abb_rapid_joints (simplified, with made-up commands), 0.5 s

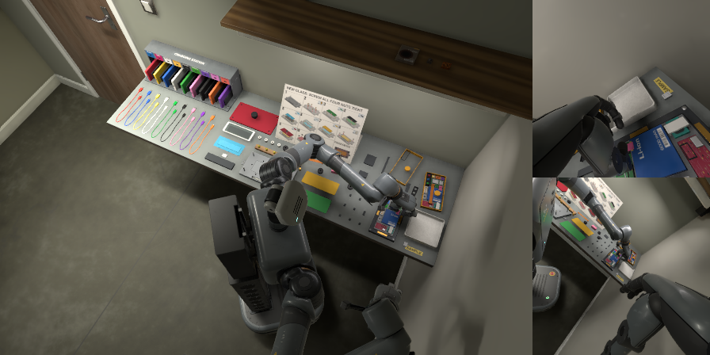R joints 95 142 -62 125 -44 91 144, 276 -317 1180, -4 -24 -97, 65 73 -21, 96, tips 17 -13 122, 29 106 123, 6 107 125, -18 107 121. L joints 41 46 -51 115 37 -70 39, 576 65 850, 2 4 -100, -88 47 0, 11, tips 17 -27 108, 26 -66 109, 6 -44 75, -13 -40 67. Torso joints 579. Base. Camera 14 -427 2304, 2 48 -88, 98 -20 -8
T_ROB_R: MoveAbsJ [95.4,141.6,-61.8,124.8,-44.3,91.2,143.7], v10, fine, tool0;
T_ROB_R: g_MoveTo 96.0;
T_ROB_R: Set_thumb [16.9,-12.7,121.9];
T_ROB_R: Set_index [29.1,106.0,123.5];
T_ROB_R: Set_middle [5.6,107.0,124.6];
T_ROB_R: Set_ring [-18.0,106.8,121.1];
T_ROB_L: MoveAbsJ [41.4,46.4,-50.8,114.8,37.1,-69.7,39.1], v10, fine, tool0;
T_ROB_L: g_MoveTo 10.7;
T_ROB_L: Set_thumb [17.4,-27.5,107.8];
T_ROB_L: Set_index [25.6,-65.6,109.4];
T_ROB_L: Set_middle [5.6,-43.8,74.6];
T_ROB_L: Set_ring [-13.1,-40.3,66.7];
Set_torso [579.0];
Set_base [0.0,0.0,0.0];

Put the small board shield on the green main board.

T_ROB_R: MoveAbsJ [95.3,141.5,-61.7,124.6,-44.3,91.4,143.7], v10, fine, tool0;
T_ROB_R: Set_thumb [16.8,-12.7,121.9];
T_ROB_R: Set_index [29.1,105.9,123.5];
T_ROB_L: MoveAbsJ [52.4,29.8,-66.6,107.6,15.5,-89.4,53.6], v200, fine, tool0;
T_ROB_L: g_MoveTo 10.9;
T_ROB_L: Set_thumb [17.4,-27.7,107.9];
T_ROB_L: Set_index [25.8,-65.2,109.4];
T_ROB_L: Set_middle [5.6,-43.9,74.5];
T_ROB_L: Set_ring [-13.2,-40.7,66.7];
Set_torso [577.9];
